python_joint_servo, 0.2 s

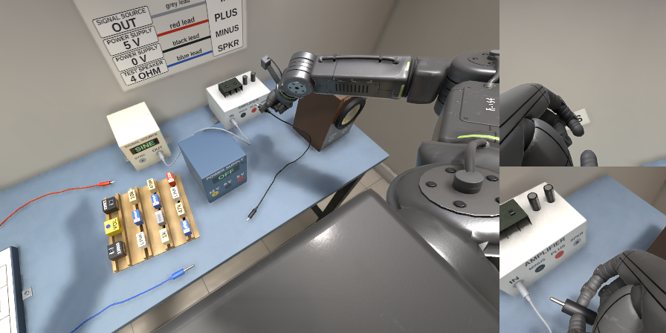R joints 62 73 -80 106 58 -55 119, 524 -342 966, 26 56 -79, 42 -80 -43, 1, tips 15 28 91, 17 46 92, 6 38 53, -9 36 47, -18 35 42. L joints -41 81 26 138 9 -38 97, 475 290 1108, 54 -31 -78, -84 -21 -50, 8, tips 14 -25 90, 14 -55 92, 5 -36 62, -8 -34 56, -18 -33 50. Torso joints 810. Base. Head -32 57. Camera 111 -37 1466, 45 -29 -84, -53 -85 0
right.servo_j([1.084, 1.281, -1.404, 1.844, 1.004, -0.953, 2.085])
right.gripper.move(0.001)
right.move_thumb(0.015, 0.028, 0.091)
right.move_index(0.017, 0.046, 0.092)
right.move_middle(0.006, 0.038, 0.053)
right.move_ring(-0.009, 0.036, 0.047)
right.move_little(-0.018, 0.035, 0.042)
left.servo_j([-0.711, 1.416, 0.453, 2.403, 0.150, -0.657, 1.693])
left.gripper.move(0.008)
left.move_thumb(0.014, -0.025, 0.090)
left.move_index(0.014, -0.055, 0.092)
left.move_middle(0.005, -0.036, 0.062)
left.move_ring(-0.008, -0.034, 0.056)
left.move_little(-0.018, -0.033, 0.050)
torso.move(0.810)
base.move(0.000, 0.000, 0.000)
head.move(-0.561, 1.003)

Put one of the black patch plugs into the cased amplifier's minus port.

right.servo_j([1.051, 1.144, -1.473, 1.705, 0.927, -1.007, 2.324])
right.gripper.move(0.000)
right.move_thumb(0.017, 0.039, 0.086)
right.move_index(0.018, 0.035, 0.084)
right.move_ring(-0.009, 0.035, 0.048)
left.servo_j([-0.711, 1.415, 0.454, 2.403, 0.150, -0.656, 1.692])
left.gripper.move(0.009)
left.move_thumb(0.014, -0.024, 0.090)
left.move_index(0.015, -0.055, 0.092)
left.move_middle(0.005, -0.037, 0.062)
left.move_little(-0.017, -0.033, 0.049)
